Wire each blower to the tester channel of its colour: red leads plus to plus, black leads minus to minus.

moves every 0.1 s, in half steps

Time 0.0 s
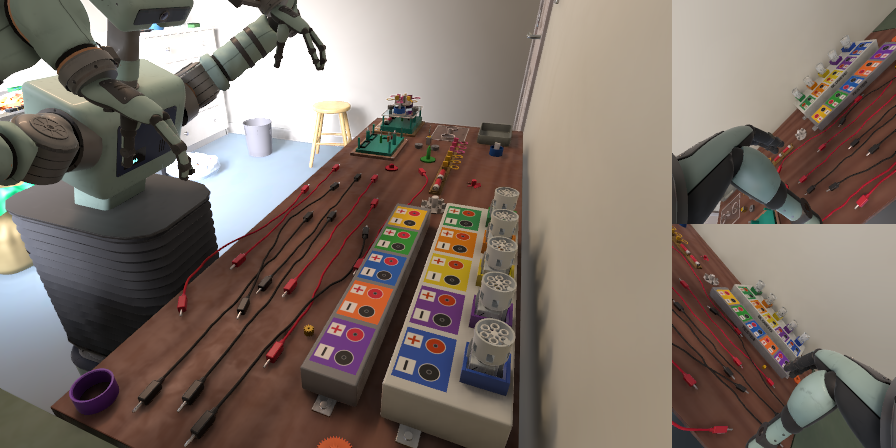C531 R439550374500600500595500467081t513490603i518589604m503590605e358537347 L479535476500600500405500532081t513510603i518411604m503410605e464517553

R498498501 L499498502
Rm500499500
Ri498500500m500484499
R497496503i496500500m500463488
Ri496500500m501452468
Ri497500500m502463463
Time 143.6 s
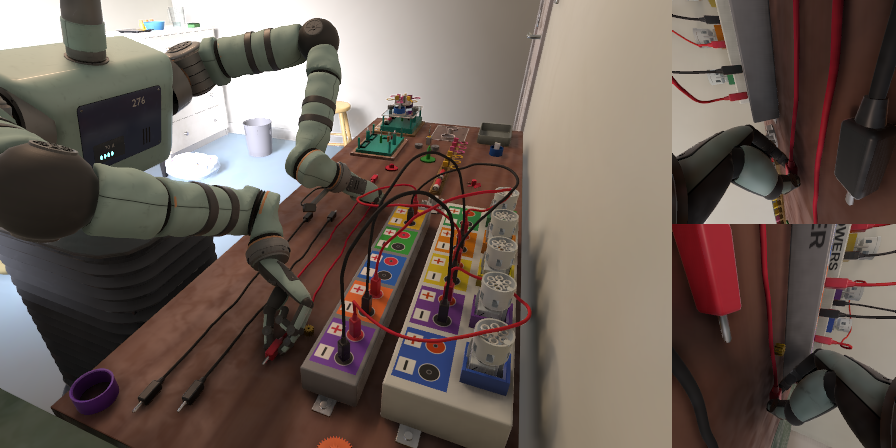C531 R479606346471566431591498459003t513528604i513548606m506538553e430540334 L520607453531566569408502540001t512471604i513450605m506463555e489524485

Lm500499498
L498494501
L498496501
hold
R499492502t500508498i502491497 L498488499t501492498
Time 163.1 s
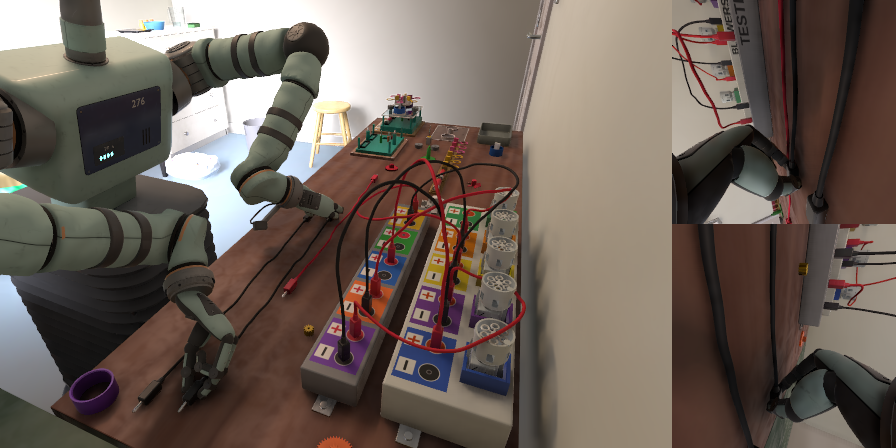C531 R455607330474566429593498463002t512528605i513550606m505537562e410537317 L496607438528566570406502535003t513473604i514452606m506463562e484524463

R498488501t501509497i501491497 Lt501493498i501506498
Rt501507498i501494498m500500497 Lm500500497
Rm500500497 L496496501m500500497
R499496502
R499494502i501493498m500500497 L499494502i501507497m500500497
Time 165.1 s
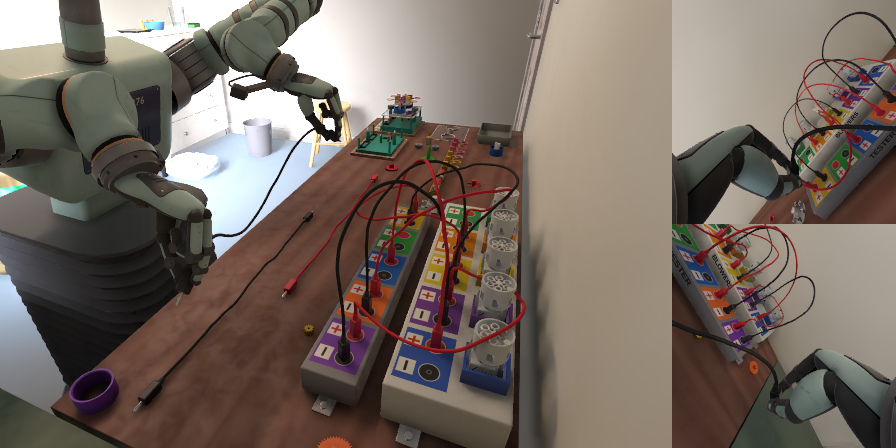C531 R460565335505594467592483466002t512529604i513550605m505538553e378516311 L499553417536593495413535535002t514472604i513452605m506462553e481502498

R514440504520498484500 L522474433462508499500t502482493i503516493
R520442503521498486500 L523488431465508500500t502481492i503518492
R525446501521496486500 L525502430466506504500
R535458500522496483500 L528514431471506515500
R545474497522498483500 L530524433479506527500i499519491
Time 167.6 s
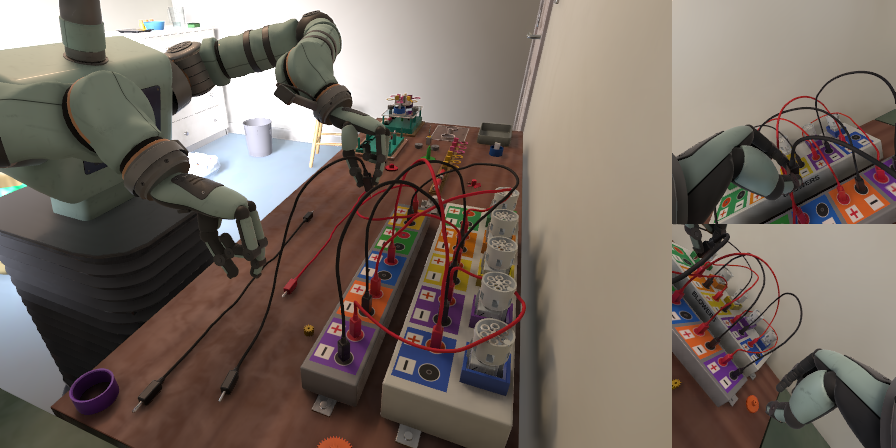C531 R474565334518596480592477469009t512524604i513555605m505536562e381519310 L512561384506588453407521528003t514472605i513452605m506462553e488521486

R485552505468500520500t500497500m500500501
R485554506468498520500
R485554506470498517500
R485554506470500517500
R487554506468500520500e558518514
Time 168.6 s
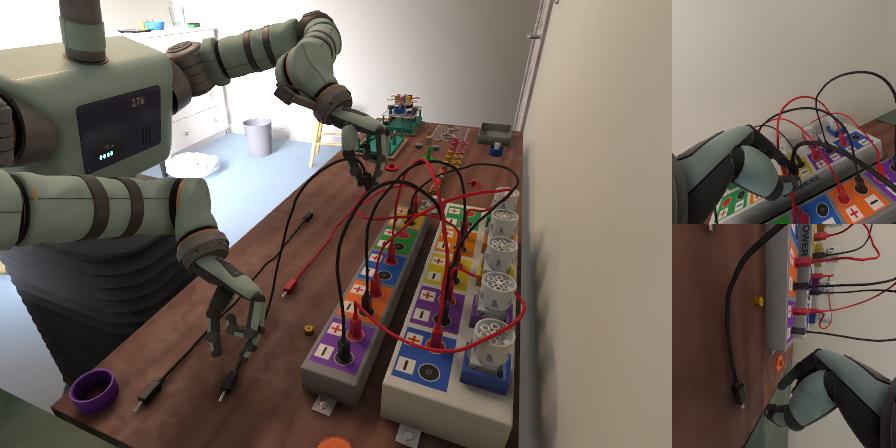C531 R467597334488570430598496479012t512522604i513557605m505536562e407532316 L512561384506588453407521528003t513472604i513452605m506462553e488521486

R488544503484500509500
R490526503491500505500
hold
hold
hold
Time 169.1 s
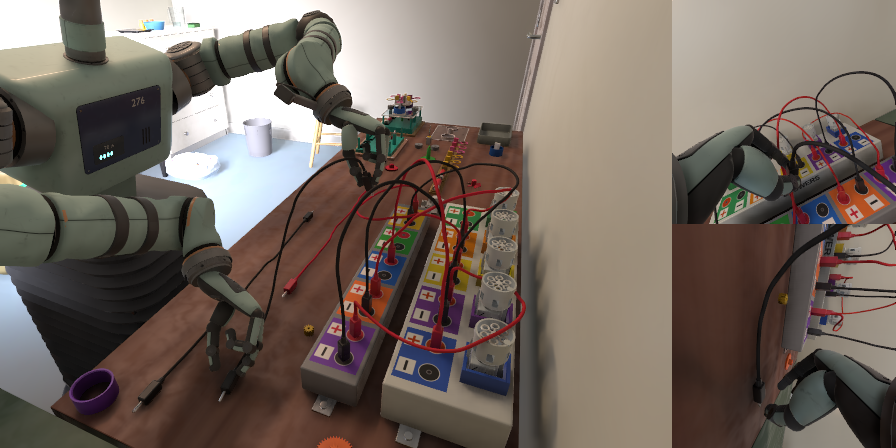C531 R465602334486565426598498479012t512522604i513557605m505536562e411537318 L512560384506588453407521528003t513472604i513452605m506462553e488521486

R499512502
R499526502
R499526502500502500500
R498518501
R499508502e507502504
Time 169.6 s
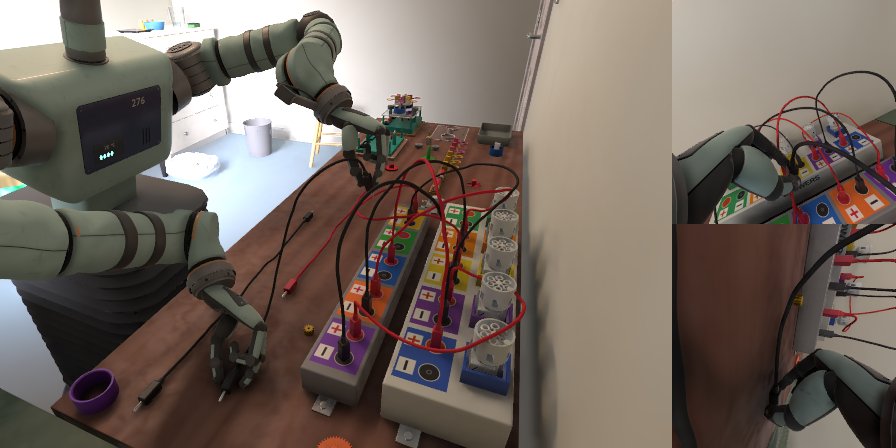C531 R466608334485565426598498478012t512522604i513557605m505536562e412541318 L512561384506588453407521528003t513472604i513452605m506462553e488521486

hold
Rt501500500i500499500
Rt502506499i501493498m500500499
Rt502511498i502488497m500500497
R498496501t503515496i503484495
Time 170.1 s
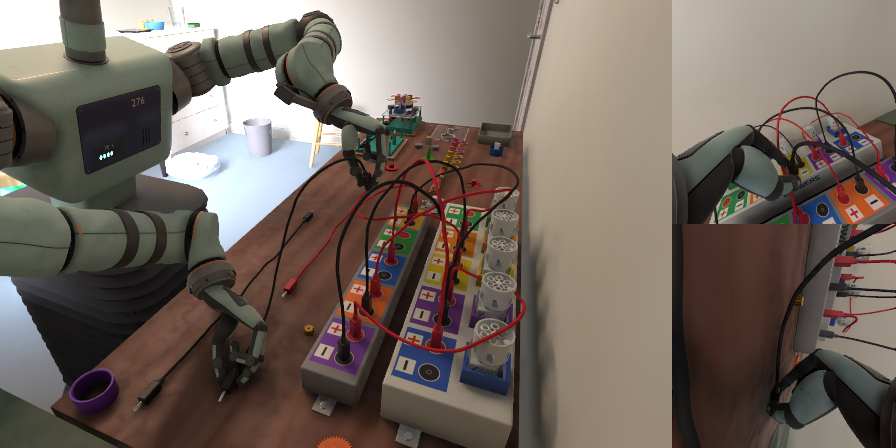C531 R466608334485565426598498478003t512528603i514550604m505536560e413540319 L512561384506588453407521528003t513472604i513452605m506462553e488521486

Rt502512496m500500497
Rt501508498i501492498m500500497
Rt500506498i500494498
Rt500504499i500495499m500500497
Rt501502500i500499500
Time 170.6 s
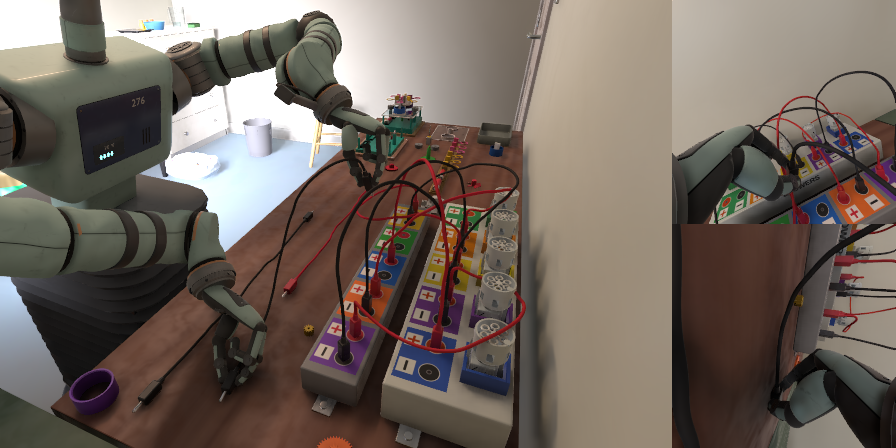C531 R466608334485565426598498478002t512528603i513549604m506537556e413540319 L512561384506588453407521528003t513472604i513452605m506462553e488521486

R498490501t501502500m500500497
R498486501t501504499i501496499
R499490502m500501498
R499494502
Rt500504499i500496499
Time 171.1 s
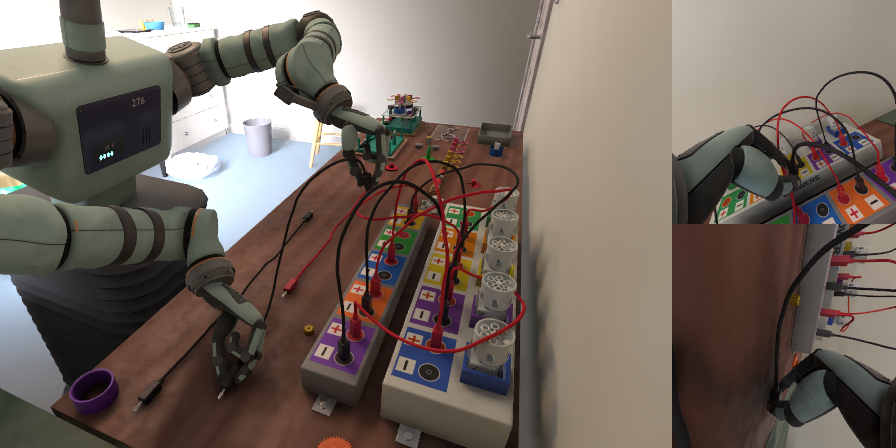C531 R466606334485565426598498478003t513528603i514550604m506537553e412539319 L512560384506588453407521528003t513472604i513452605m506462553e488521486

hold
R499492502502500499500t500505499i500495499 L498498501
R499474504504500499500t501506499i501494498 L499500496498500501500
R500452506507500496500t500507499i501493498 L500502492499500502500t500490497i501509497
R500434508517500489500t500507498 L501504489497500505500
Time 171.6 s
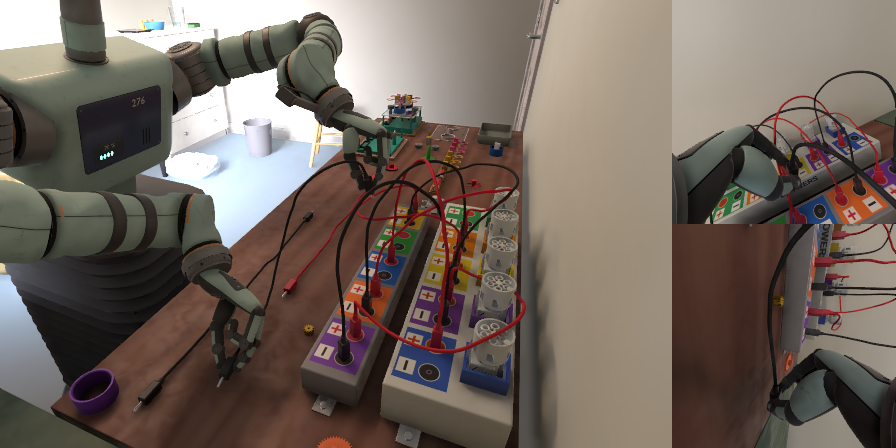C531 R466599335487569429598496478002t512528604i513549604m506537553e410536317 L512561382505588453406520528002t512472604i513452605m506462553e489521485

R500424508526500484500t500508498i501493498 L501508489498502507500
R502420506528500483500t501508498i501492498 L503514491498502507500i502510497
R502420506530498481500t502510497i502490497 L504520493496502507500
R502420506530498481500t501507498i501492497 L506524492496500507500
R504420505530500483500t501509497i501491496e447460491 L507526494496500507500
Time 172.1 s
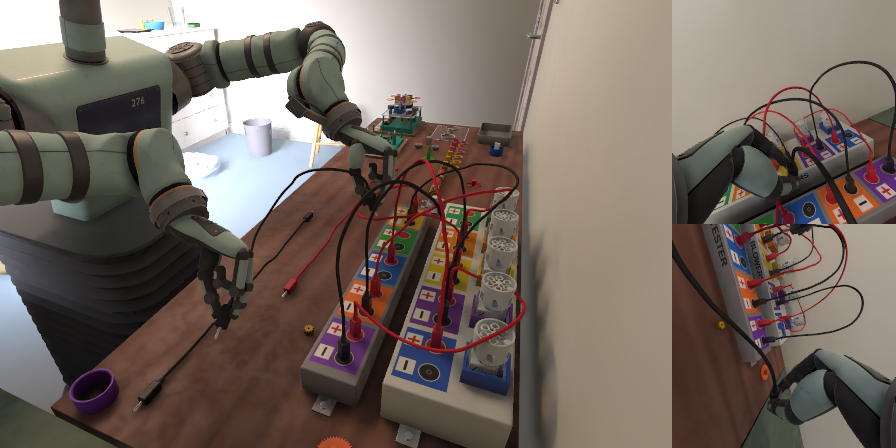C531 R467579337501587451596486477002t512529604i513549605m506537553e395525312 L513567379498587450405514529002t511472604i514452606m506462553e489526483

R506420505530500483500t501508498i501492497 L508530493495502510500
R506420507530500481500 L508532493495502510500
R507422504530500481500 L509534495495502510500t503490497
R509422502530500483500 L508532498495502512500
R513424500530500483500 L508532498495502512500
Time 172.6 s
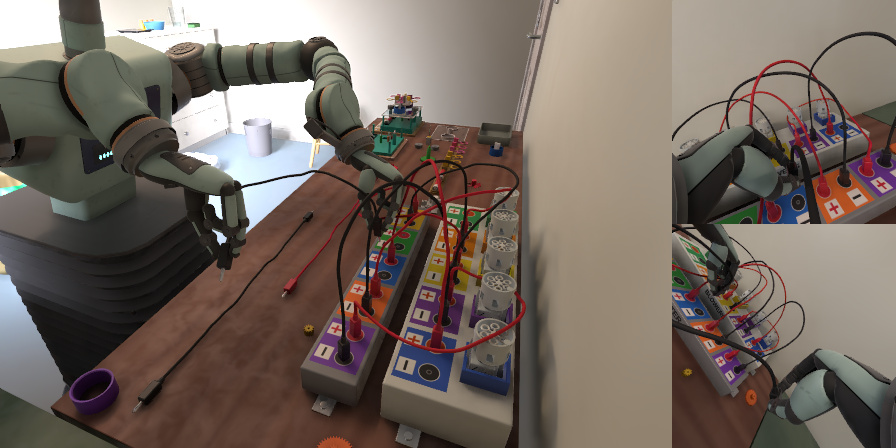C531 R470558338517596478593477471002t512529604i513549605m506537553e381517311 L516577377488584446405505530002t512472604i514452606m506462553e490533482

R520430496530500481500 L508532498495502510500
R535458485528498481500 L508530498496502507500
R548490478530498481500 L508528500496500507500
R547526476530500481500t502510497i502490497 L506524500
R539550478530500481500t501512496i502488496 L504520499
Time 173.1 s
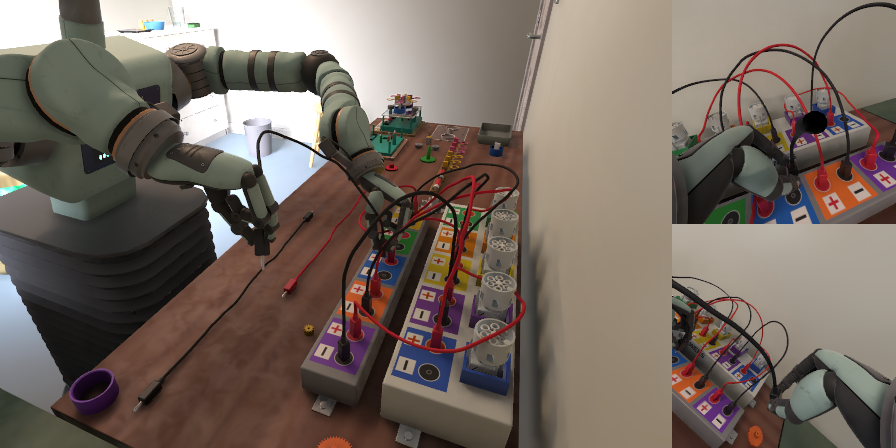C531 R482555334534594506589470465002t512529604i514549605m506537553e377519310 L518585376482581444405500531002t512472604i514452606m506462553e490540481

R532562482530500481500t502514495i503486495 L502516499500500500500
R525566486528500483500t502517493i502484493 L500514500e499506490
R518558490525500484500t503518492i503483492 L502512501
R513544494519500488500t503519492i503482491 L502508501
R506524498510500493500t502513495i502488495m500501499
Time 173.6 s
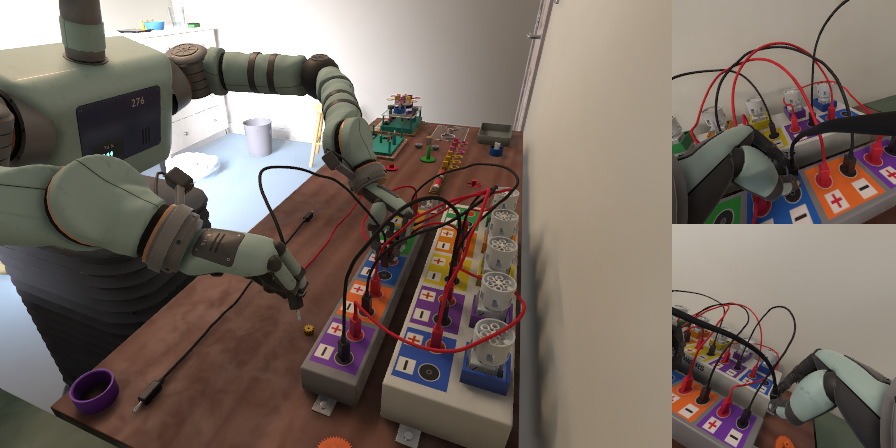C531 R488570331546585526585468458001t512529604i513548604m506537553e378528308 L519589375482581444405500531002t512472604i514452606m506462553e490541480

Rt502508498i501493498
hold
Rt502508498
R499498502
L499498502
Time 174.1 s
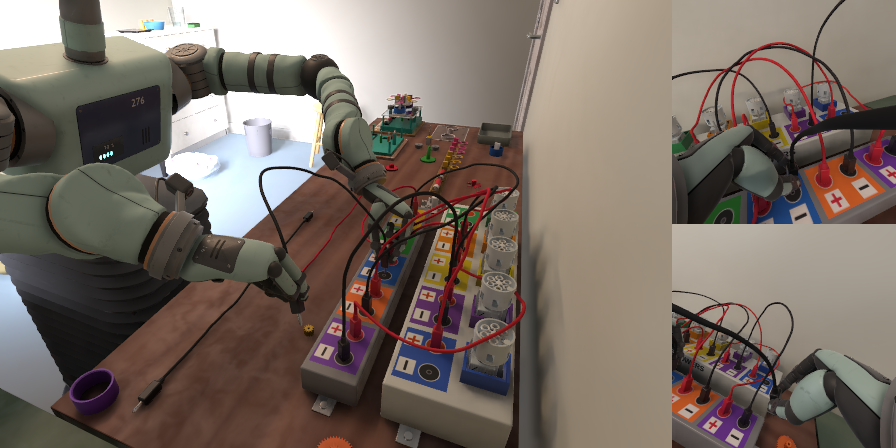C531 R488571331546585527584467458003t512529604i513549605m506538552e378529308 L519589375482581444405500531002t512472604i514452606m506462553e490542479

hold
hold
L496502507
R502494501e506494500 L497508509
R518488490505498503500 L498508507
R539480478509498508500 L499506504
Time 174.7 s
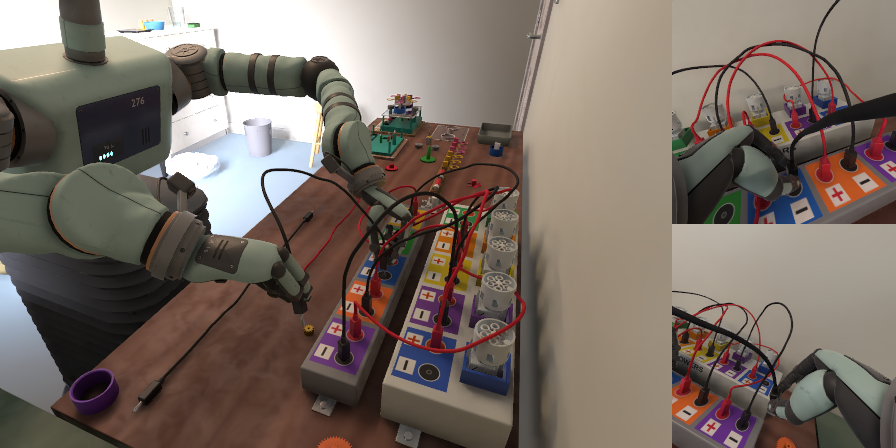C531 R490570330545584528585469458003t512528604i513549605m506538552e379528308 L519591376482581444405500531002t512472604i514452606m506462553e490543480

R565476472512500511500 L499506504
R584478475516500512500t502509497i501491497 L501506504
R598486486516498512500t502512496i502489496 L499502504500494500500
R605494496516498512500t502514495i502487495 L497500505500488500500t502488496i502513495
R606506504517500514500t503515494i503485493 L497500503500488500500t502486495i502515494
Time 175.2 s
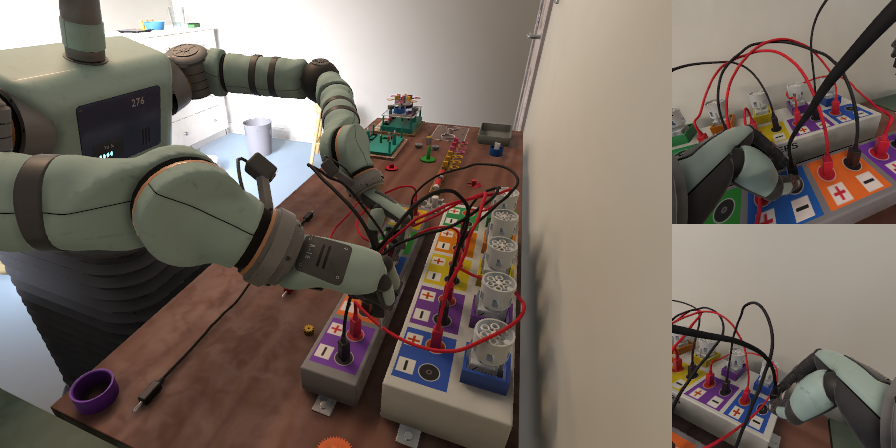C531 R513566324535584542589485456002t512529604i513549605m506538552e403529314 L519592376484581443404500527002t513472604i514452606m506462553e490544480

R597520509519500513500t503517493i503483492 L497498503500488500500t502484495i502517493
R562550511516500512500t504519492i504482491 L497498503500486500500t502482493i502519491
R524576510513500509500i503482492 L496498501500486500500t502480492i503521490
R499572498 L494498500500486500500t503479492i504522490
R490552488t502513496i502488496 L494498502500486500500t502479492
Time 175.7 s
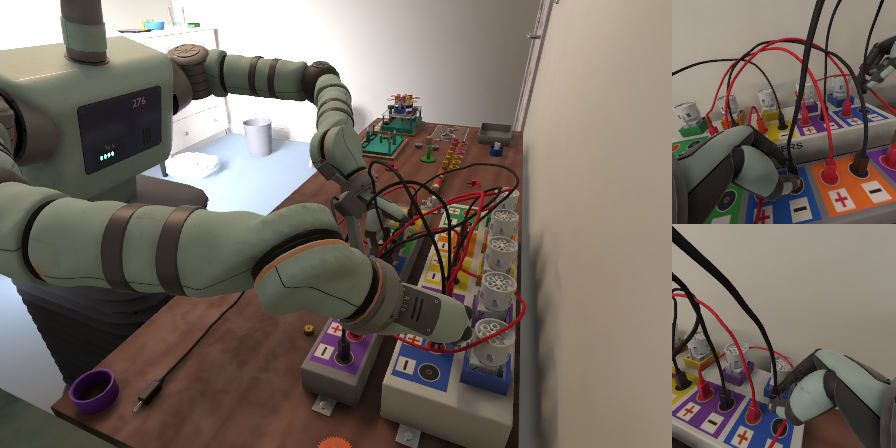C531 R527581326526581553590500456001t512529604i514548605m506538552e421542325 L519593376491581442401500515001t513471604i514453605m506462553e490545479

R491526490t502507498i501493498
Rt501508498i501492498
Rt502509498
hold
Rt502510497i502490496 L498498501500498500500
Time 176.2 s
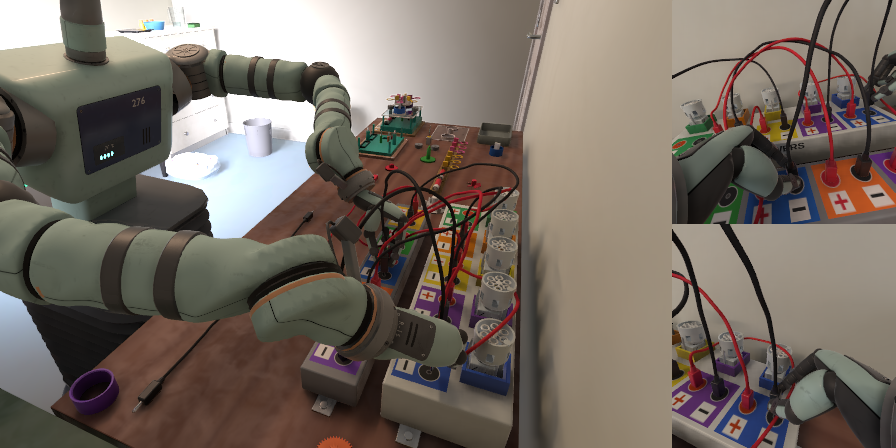C531 R526584324526581553590500456002t512529604i513549605m506538552e421544325 L519592377493581442401500512002t512471604i513453606m506462553e490545478

hold
hold
hold
hold
R494498502
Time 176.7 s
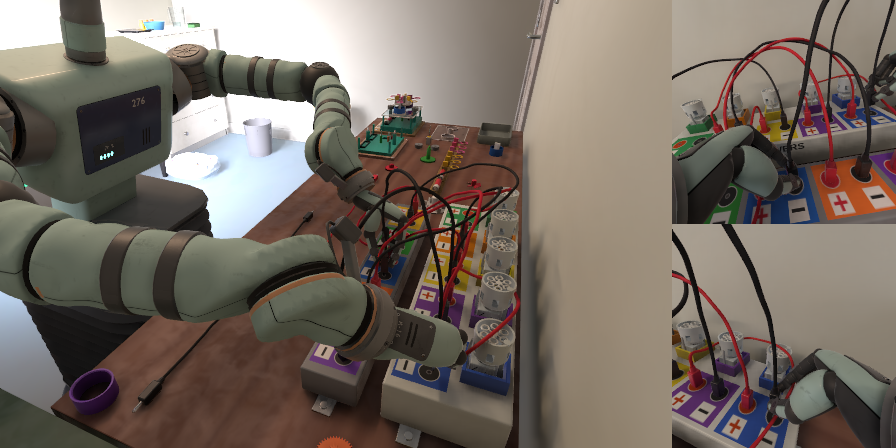C531 R526584324526581553590500456002t512529604i514549605m506538552e421544325 L519592376494581442401500511002t512472604i513453606m506462553e490545478

R492500502
R494504502
R496506501
R496504501
R494506502501500502500t501512496i501488496 Lt503478491
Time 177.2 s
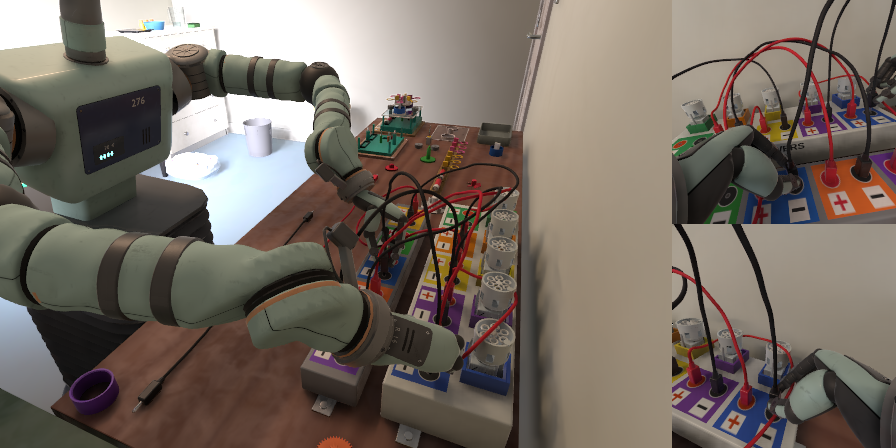C531 R526586323527581553590499456002t513529604i514549605m506538552e420545325 L519592376494581442401500511002t512471604i513453606m506462553e490545478

Rt501515495i501486495
R496504501t501517494i502484494
Rt501518493i503482492
Rt502520492i504480491
Rt502521491i502479490 L499498502
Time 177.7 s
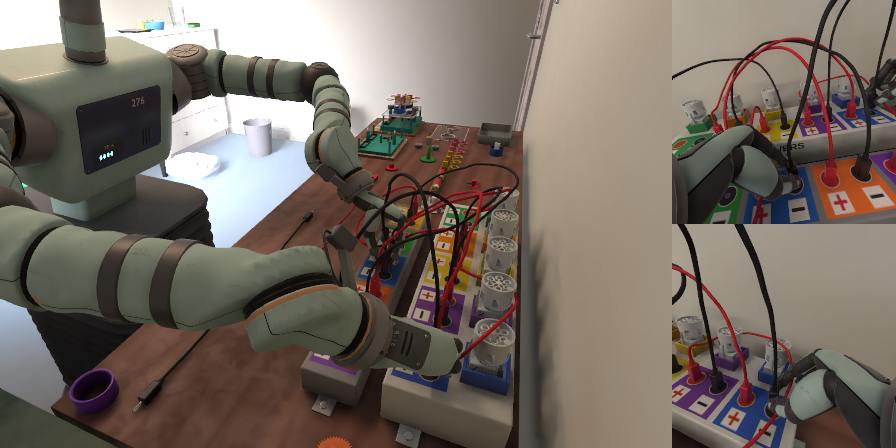C531 R525586323526581553590500456001t513530604i517548605m506538552e420546325 L519592376494581442401500511001t512471604i513453606m506462553e490545478

hold
hold
hold
hold
R499486504
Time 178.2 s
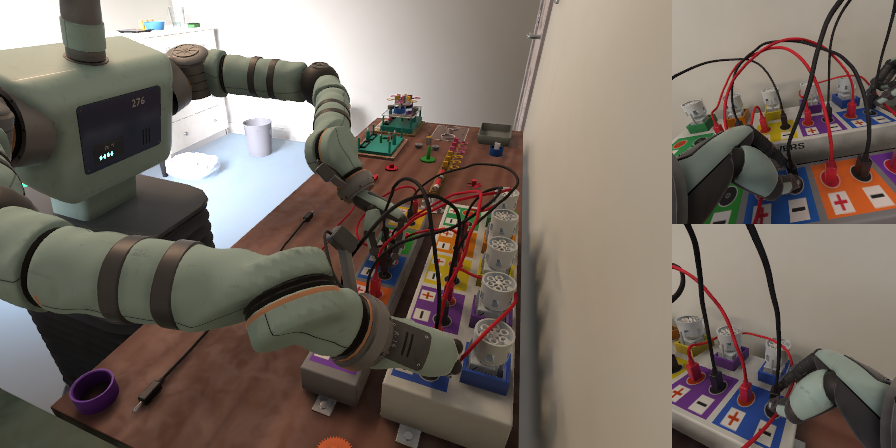C531 R525586323526581553590501456001t513530604i516549605m506538552e420546325 L519592376494581442401500511001t512471604i513453606m506462553e490545478

R500476506
R499478504t502518493i501481492
Rt503512496i500487495
Rt503509498i500490497
hold
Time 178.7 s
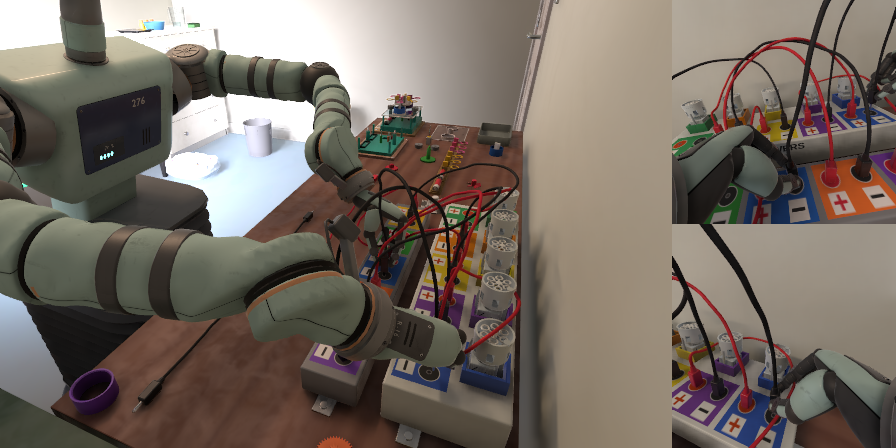C531 R526584323526581553590500456002t511529604i514549606m506538552e420544325 L519592376494581442401500511001t512471604i513453606m506462553e490545478

hold
Rt502511497
hold
Ri500489496
R495502504
R493506504
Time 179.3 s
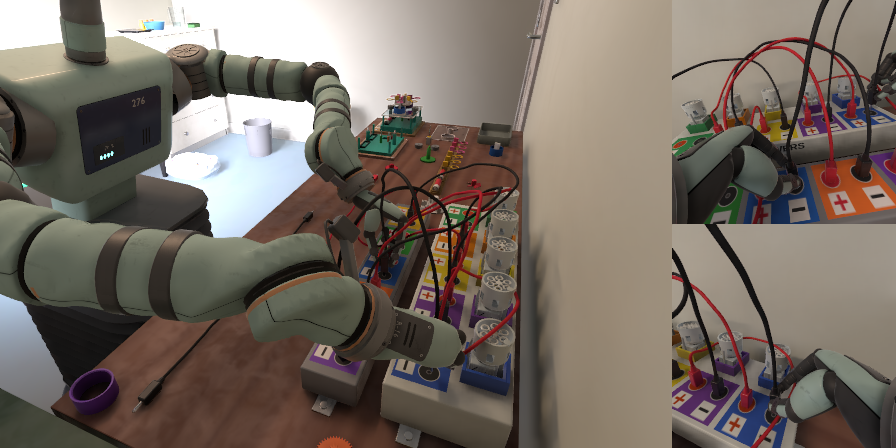C531 R525584324526581553590500456002t511529605i513549606m506538552e420544324 L519592376494581442401500511001t512471604i513453606m506462553e490545478

R493506504
R497506503
R498506501
R498508499t502514495i502486495
R498502501t502513496i502487496
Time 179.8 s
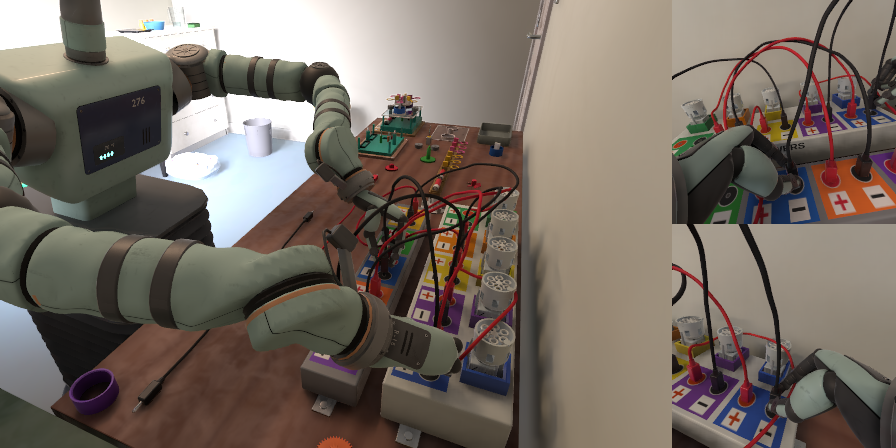C531 R525587323526581553590500456002t512529605i513549606m506538552e420546325 L519592377494581442401500511001t512471604i513453606m506462553e490545478

Rt502515495i503485495
Rt502517494i503483493
Rt502519493i503481492
Rt503521491i503479490
Rt503523490i504477489
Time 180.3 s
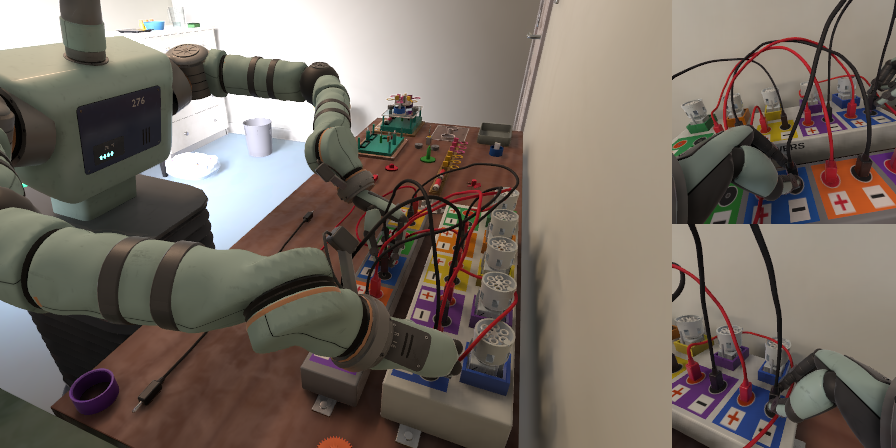C531 R525587323526581553590500456001t512529605i516548606m506538552e420546325 L519592376494581442401500511001t512471604i513453606m506462553e490545478

Rt502517494i501483493
Rt501511497i500489496
Rt502514496i501487495
Rt502512497i500489496
Rt502515495i502486495
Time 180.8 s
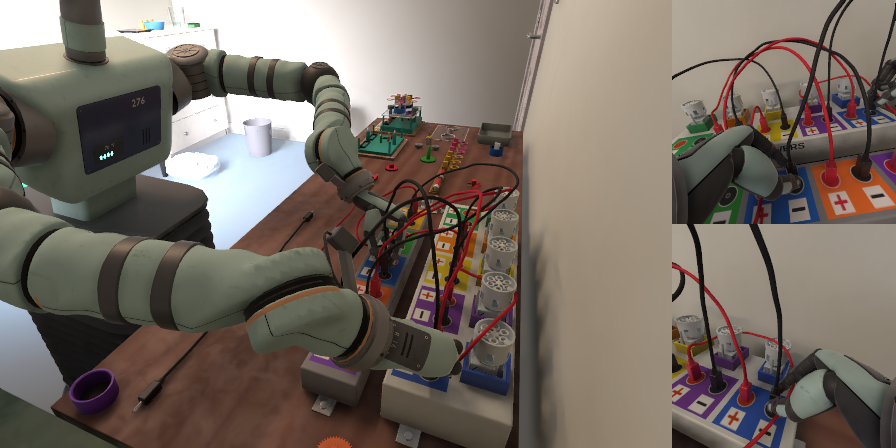C531 R525587323526581553590500456002t512529605i514548606m506538552e420546325 L519592376494581442401500511001t512471604i513453606m506462553e490545478

Rt502517494i502484494
Rt503522491i503479490m500499501 Lt503474489i505526487
R497500503t504527488i505473487 L499500502t505466482i507533479
R497502503t504531485i506470483 L499504502t506465481i508534478
R497506503t505534482i507467480e509502508 L496508501i508535477
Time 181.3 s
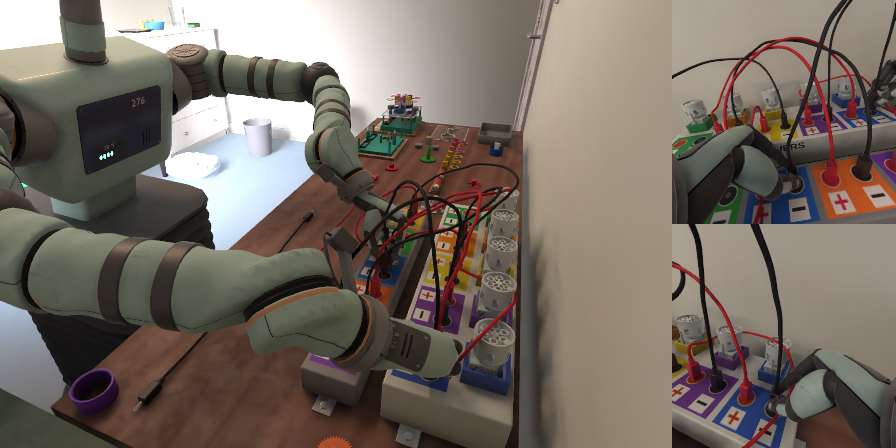C531 R525587323526581553590500456000t512530605i514548606m506537553e420546325 L519593377494581442401500511001t512471604i514453606m506462553e490545478

R497512503t506537479i508465477 L496512501t506465480
R496514501 L498514501
R497518503 L498518501
R499520502i508464477 L498522501
R497520503 L498520501
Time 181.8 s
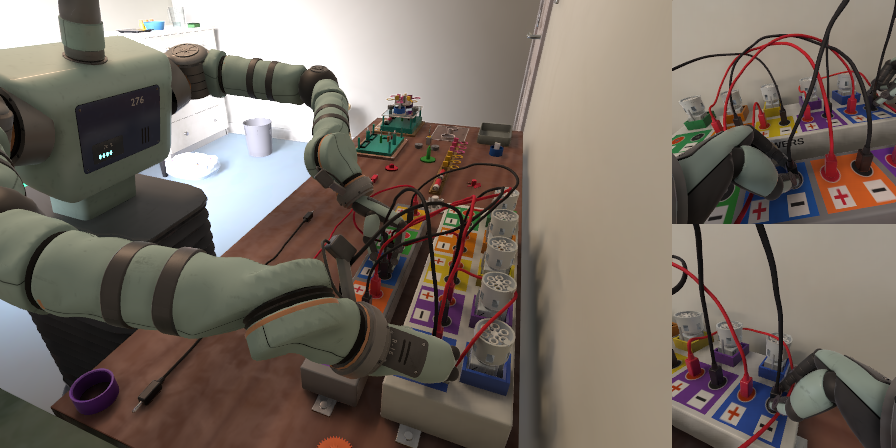C531 R525589323527581553590500456000t512531605i514548606m506537553e421547325 L519595376494581442401501511000t513470604i514452606m506462553e489547478

R497518503 L497518503
hold
L498516501
hold
R499516502
hold
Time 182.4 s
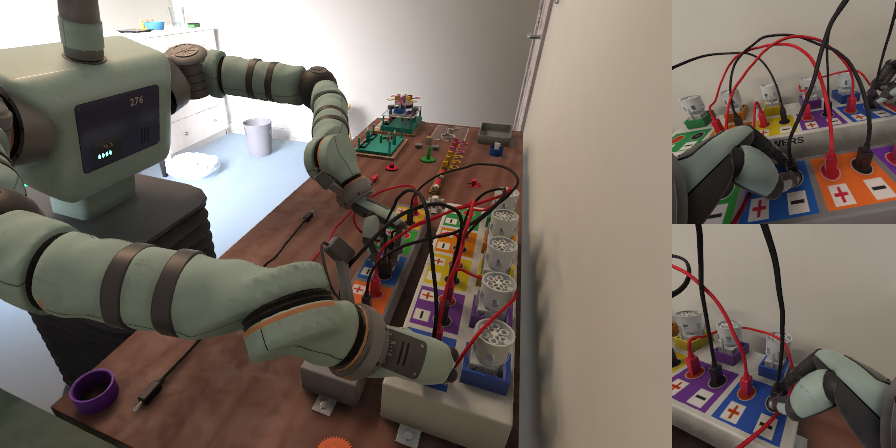C531 R525590323527580553590499456000t513531604i514549606m506537553e421547325 L518596377494581442401501511000t514469604i514452606m506462553e489548478

R499512502t505533481i507465478 L498512501t503468482i507535478
R497504503t503521490i504477488m500500502 L499506502t501480491i504523488m500500502
R497500505t501502498i501496497m500499506 L499500502t499498499i500503497m500501506e500494500
R497498505t500491500i499506499m500499508 L499498502t499508501i499493499m499501508e500492500
R494486500t500491500i499507499 L498488509t498508501i498492500m499501508
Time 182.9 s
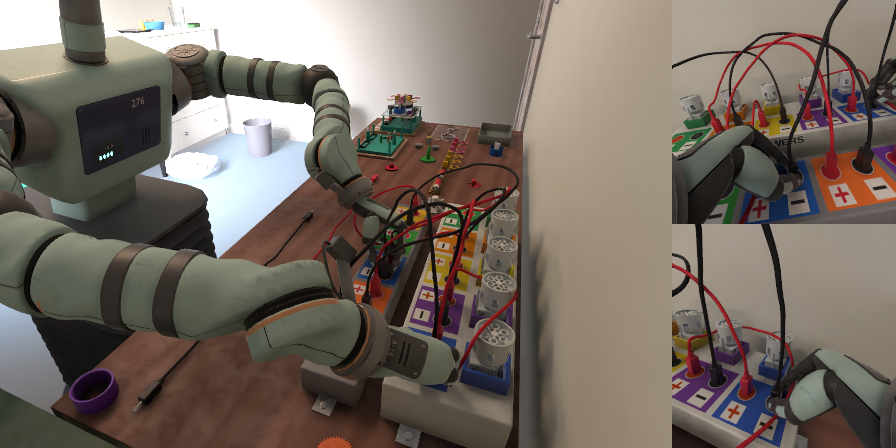C531 R525590323526581553590500456003t513528604i514552605m506536560e420547325 L519596377494581442401500511005t514473604i513448605m505464559e489547478

R486466488t500490501i498507500m499500504 L497464524t499508501i499492500m499500506
R474442476499500498500t500492501i499507500 L495440541t499504500i499496500m500500504
R462424472499500496500t500493501m500500501 L491422555498500499500t500501500i500499500
R454414472493500496500i499506501 L485412561501500496500t500499500i500501500e503446558
R451416475482500497500t498495500 L477410557507502489500m500500499e497436547
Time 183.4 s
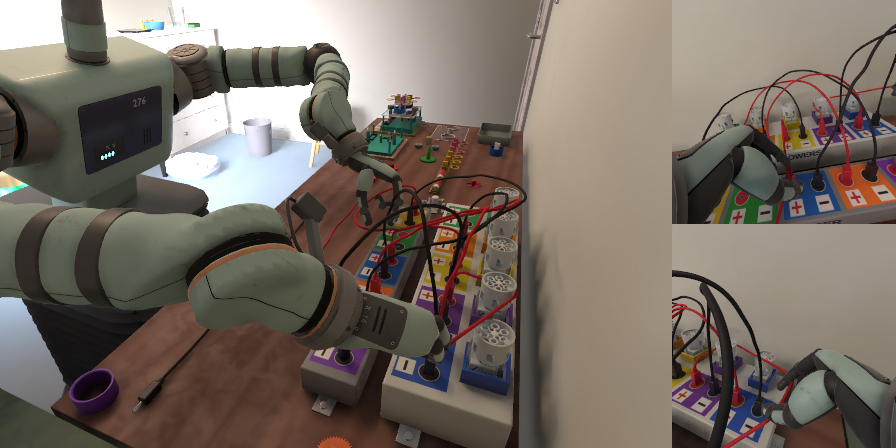C531 R518573319527583550590497457012t516521605i514555605m505536562e412539318 L517578389496581442401503511012t513478605i513443605m505464564e491537490

R448418474474502497500t498502499i499502500 L470412553516502483500e493434540
R441416471470504498500t497509498i500496498m500500498 L464410548523502481500e489432526
R435424492469502501500t500516497i501487497m500500497 L461416551529502479500m500500499e485428525
R441442526467502501500t499499501i499502501m500500501 L472430569531500478500e481434535
R449460555466504504500t499500501i499501501m500500502 L487450589532500482500
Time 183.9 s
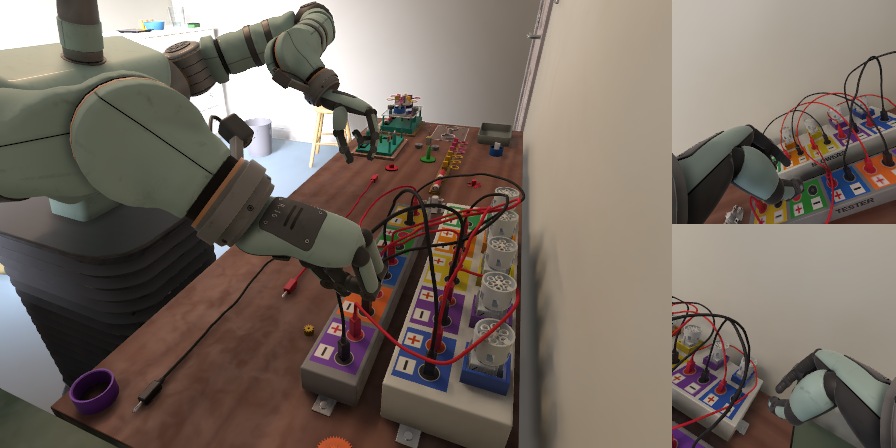C531 R502555317529593523589483457004t513528603i513553605m506536561e396523313 L509557406512592462403519515011t513478605i513444605m505463563e487517500

R458478575465504508500t499492502i499506502 L498466599533500486500
R460494585466504512500 L505482601534498488500
R464502588469504515500e520468517 L509492602535498490500
R468508589469504515500 L511500601537498491500
R470514590469504515500 L513508600537498491500
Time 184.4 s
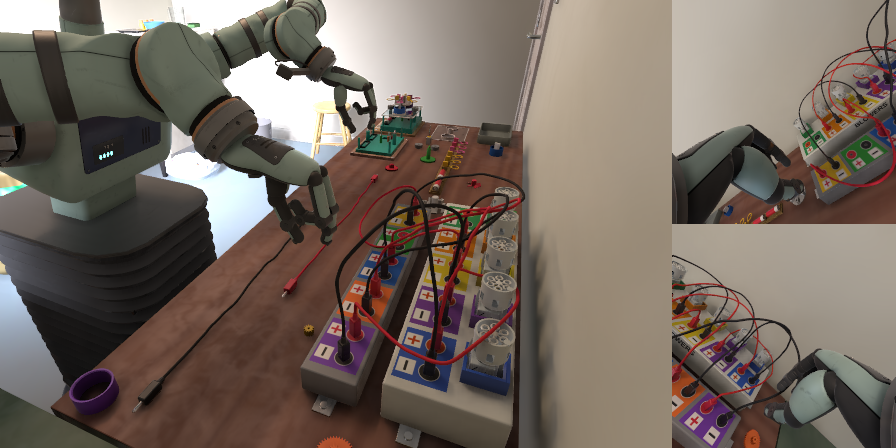C531 R492556339518598492589480459011t513523605i513556606m506536562e396513316 L512555434522597493405523521011t513478605i513444605m505463563e481511516

R474518589469504515500 L517514599538498493500
R478522588470504519500 L520518596539500497500
R478526586473504523500 L521524592537500499500
R478532582473504523500 L518528589537500499500
R479538575471504521500 L517534587537500499500
